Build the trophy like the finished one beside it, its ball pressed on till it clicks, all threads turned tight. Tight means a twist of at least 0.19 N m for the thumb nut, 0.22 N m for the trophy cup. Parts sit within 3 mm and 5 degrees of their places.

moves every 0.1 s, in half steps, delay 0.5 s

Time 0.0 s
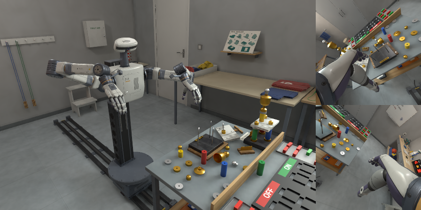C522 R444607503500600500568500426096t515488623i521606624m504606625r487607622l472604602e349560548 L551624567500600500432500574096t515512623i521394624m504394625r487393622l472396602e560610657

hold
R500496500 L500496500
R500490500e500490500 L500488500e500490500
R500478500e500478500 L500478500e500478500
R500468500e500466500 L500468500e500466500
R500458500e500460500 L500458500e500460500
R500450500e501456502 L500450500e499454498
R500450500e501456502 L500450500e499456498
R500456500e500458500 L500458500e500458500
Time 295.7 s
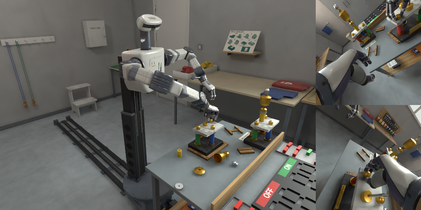C522 R582651545510599506587488548014t511532623i524561625m505563625r490541557l479541551e502567481 L594642618500600500433500574035t515478624i524428625m506428626r490460566l479461560e565569715

R502498499500572500500t515535483
R502498499500572500500
R502498499498574501500t517535483m497480490e548532556
R501498497498572501500
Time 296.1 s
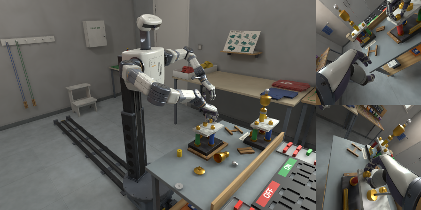C522 R582651545511599502599489510014t509533623i526559624m508564625r490542556l478542550e500583481 L594642618500600500432500574035t515478624i524428625m506428626r490460566l479461560e565569715

R500498496498560501500t522535483m496478489
R497496499500532500500t524535482i495485493
R497496499
R498496501500502500500t524535482i495483492m498482490
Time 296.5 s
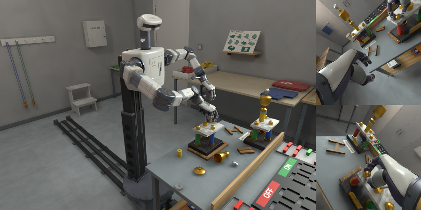C522 R582651546511599496591488459013t507533623i526559624m509565625r490543556l478542550e507592490 L594642618500600500432500574035t515478624i524428625m506428626r490460566l479461560e565568714

Ri495480491m499484491
Rt514520493i496489496m499491496
R502496503500502500500t501502500i498499500m500499500
Rt499498500i499502500m500503500
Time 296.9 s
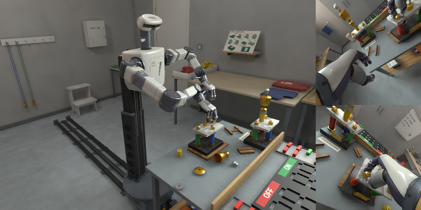C522 R582651545508599492568488428011t505534622i526559624m507563624r490543556l478542550e514597499 L595642618500600500433500574035t515478624i524428625m506428626r490460566l479461560e565568714

Rt500496500i500504500m500504500
R501496502500482500500t503491500i500508500m500509500r500499502l500499501
R500496500500440500500t508490501i499509500m500509500r500499504l500499503e468466447
R498498497500406500500t510494502i498503501m500505501l501497504
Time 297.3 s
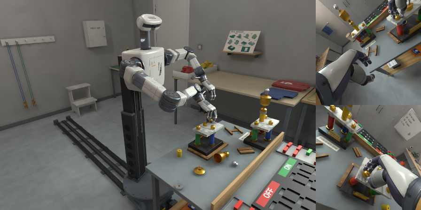C522 R582651545508599491568488427010t507535622i528560624m507561624r490543556l478542550e513597499 L594642618500600500433500574035t515478624i524428625m506428626r490460566l479461560e565568714

R495500496500392500500t507499501i498499500m500498500r500499507l501499505e431448420
R495502496502412499500t504505501i498495500m500496501r500499507l501499507
R496504498502454499500i499494500m500495500
Rm500496500l500500503
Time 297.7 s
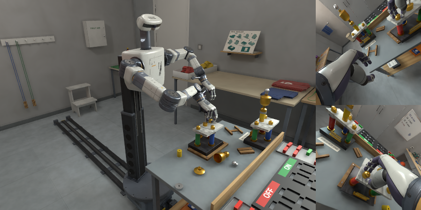C522 R582650545509599492571488430021t505529622i526565625m506566624r490542556l478542551e513596498 L594642618500600500433500574035t515478624i524428625m506428626r490460566l479461560e565568714

R501502502500498500500t500504500i500495500m500495500
Rt500504500i500501500m500495500
Rt500499500m500495500
Rt500506499i499495499m500498499
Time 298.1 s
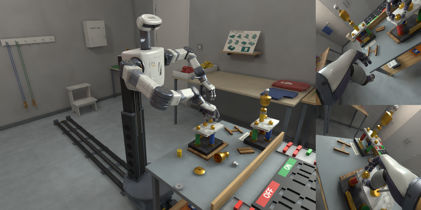C522 R582650545512599498598488484030t514524624i524568625m506570625r490541562l479539555e502587484 L594642618500600500433500574035t515478624i524428625m506428626r490460566l479461560e565568714

Rt502520493i498487496m500491495r500500497l501500498
Rt502525491i498485495m499490494
Rt502525491m499489495r500500497l501500497
R501498502500512500500t503526490i498486495m499489495r500500497l501500497
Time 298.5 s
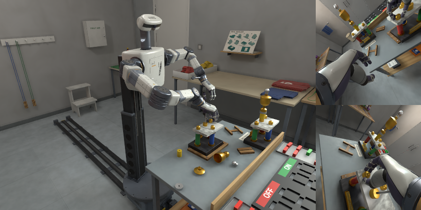C522 R582650545512599500599488496020t515528625i524564626m506564626r490541566l478539560e500586483 L594642618500600500433500574035t515478624i524428625m506428626r490460566l479461560e565568714

R501498502500540500500i497486495m500488495e525518523
R501498502500562500500t504527489i497486495r500500497l500500498
R501498502500570500500t506530487i497484494m500486493r500500497l500500498
R500498500498572501500t509533485i497482493m499483492l500500498e548530556
